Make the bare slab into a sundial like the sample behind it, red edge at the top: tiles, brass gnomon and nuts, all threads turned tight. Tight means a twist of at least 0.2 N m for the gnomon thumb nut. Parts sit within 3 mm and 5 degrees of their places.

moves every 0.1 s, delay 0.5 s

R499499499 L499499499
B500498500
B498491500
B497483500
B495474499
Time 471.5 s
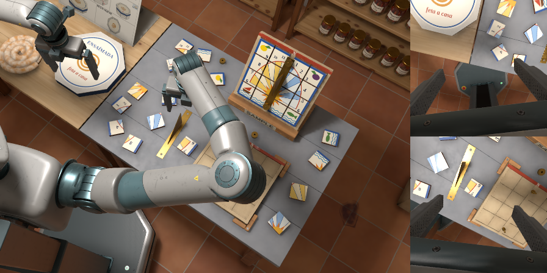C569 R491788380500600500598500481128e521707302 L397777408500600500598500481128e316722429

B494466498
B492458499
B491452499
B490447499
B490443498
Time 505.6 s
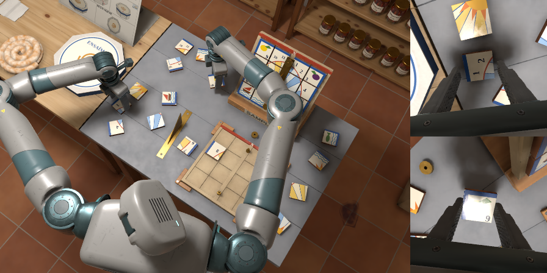C569 R512837438500600501523501403057e561761370 L419845417500600500574500433068e346766375

R519502424498470500500
R521506430498473500500
R519513443498478500500
R515519457499483500500
R510517474
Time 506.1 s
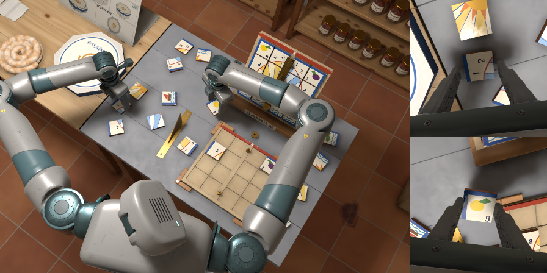C569 R513835408500600501560501420057e581756361 L419845417500600500574500433068e346766375

R505511486
R502504494499498500500
hold
hold
hold
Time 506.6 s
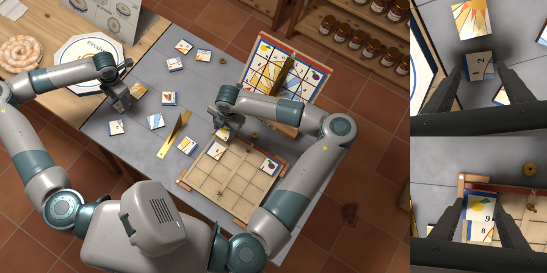C569 R521839384500600501582500443057e597758351 L419845417500600500574500433068e346766375

hold
hold
hold
R500500500
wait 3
R501504498 L500505498
R501510498 L499511498
R501512498 L499514498
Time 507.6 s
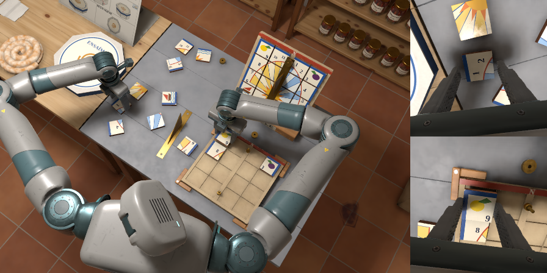C569 R521841382500600500584500445057e598760350 L419845417500600500574500433068e346766375

R501511499 L500512499
R500507499 L500507499
R500504499501500500510 L501503499500500500482
R500501499501500500507
hold
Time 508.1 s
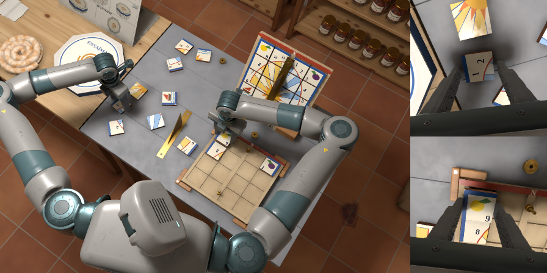C569 R521844382500600500584500446057e598761350 L419848417500600500574500433068e346767375

hold
R501498499 L500498499
R501492499 L500492499
R502483498500500500496e502488498 L502482498500501500490
R510469495e508480492 L510464495500503500500e505485504
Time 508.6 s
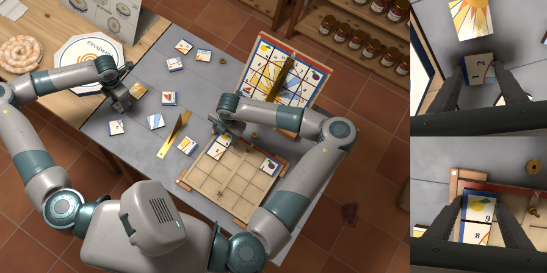C569 R521846382500600500584500445064e598763350 L419850417500600500574500433057e346768375

R522459490e518474482 L520449490500506500500e510477508
R542456485e533475466 L538440483500511500500
R561462479e544481451 L554442476500516500500
R575474476e552491438 L567450471500521501500
R582485476e552498431 L574460468500523501500
R585493479e546502430 L577473466500524500500
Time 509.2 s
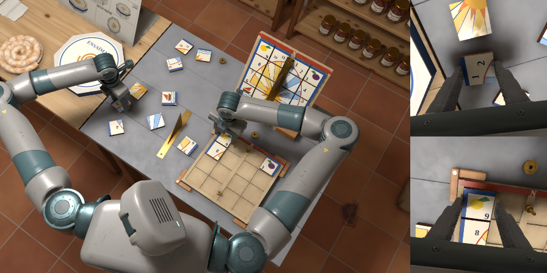C569 R522842382500600500584500445060e599760349 L419846417500600500574500432057e346767375

R586497483e540505431 L578484465500524500500
R586498490e533507436 L578492465499524499500
R586499496e525508445 L578496465500524499500
R586499503e518506455 L577499466500524499500
R586499509 L577500466500524499500
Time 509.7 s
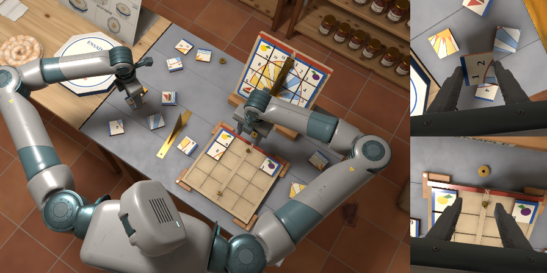C569 R545829376500600501584501445060e616753330 L440825409500600500557500418057e359756384

R586499515 L577499466500525500500
R585499520 L577499465500525500500
R581499524 L577499465500524499500
R574500525 L577499465500524499500e581502496
R559505522 L577499466500524499500e580501491
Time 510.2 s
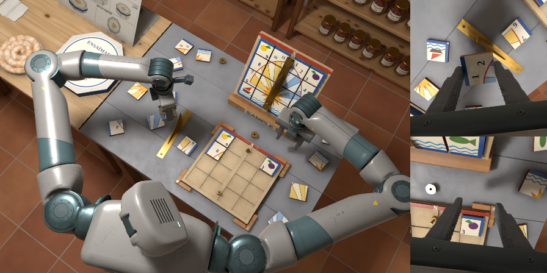C569 R580828373499600500584501446060e630755304 L471821396500600500527500404057e387753395

R543509517 L577499466500524499500e582500485
R524508510 L577501465500524499500e582504480
R511505505 L576503465500524499500e578506476
L573509467500523499500e573511473
L567517470500521498500e568513471
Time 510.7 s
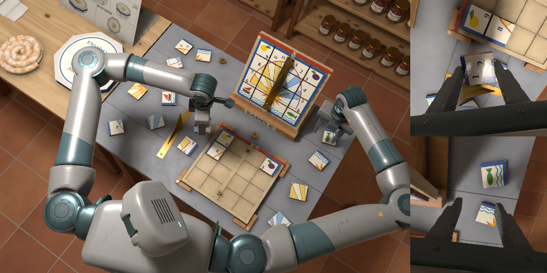C569 R613828381499600500584501446060e632757298 L503821383499600500494500400057e420753398

L554526476501517498500e555518474
L539534483501513499500
R498498500 L522541490
L509544495
L502533498
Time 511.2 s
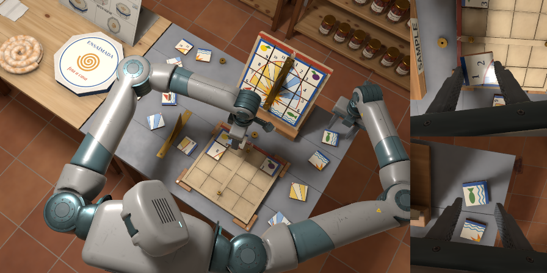C569 R625831386500600500584500446060e632758301 L534823370499600499461499408057e452754391

L499519499
L499506499500500499500
hold
hold
hold
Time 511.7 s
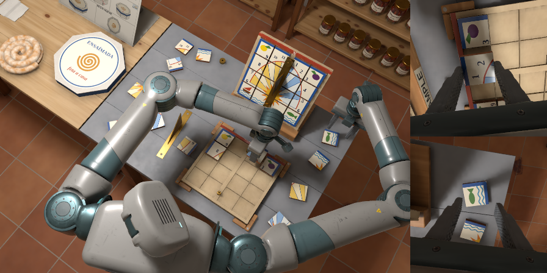C569 R625831386500600500584500446060e632758301 L550836364499600500446499416057e468763384

hold
hold
R497498500 L497499500
hold
hold
hold
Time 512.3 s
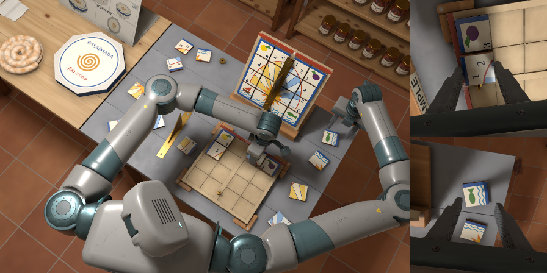C569 R624831386500600500584500445060e632758301 L550841364500600500446500416057e468766384

hold
R499498499
hold
L499500499
L499505499
L499510499
L499512499
L499511499
hold
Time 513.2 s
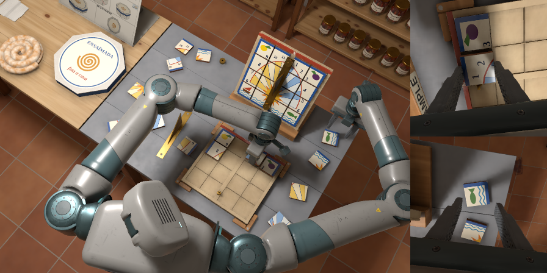C569 R624831386500600500584500446060e632758301 L550841364500600500446500416057e467766384

L499503499500500500510
L499500499500500500507
hold
hold
L498498499
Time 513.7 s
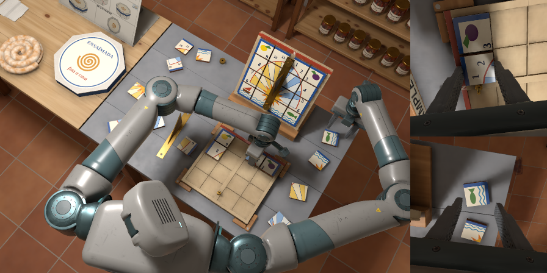C569 R624831386500600500584500445060e632758301 L550845364500600500446500416057e468769384

L498492499
L497485501500499500504
L491481506500494500500
L481481513500487500500e484488510
L466486525500476500500e468489518
L451491536500465500500
